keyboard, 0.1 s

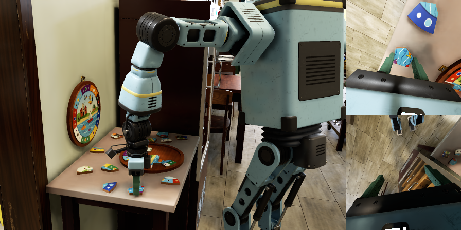R 369 239 1532, 0 100 0, -85 0 -53, 110. L -101 551 940, 0 100 0, -5 0 100, 47. Base. Camera 569, 1 30 95, 100 -4 0

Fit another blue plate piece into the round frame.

L> r3 x3
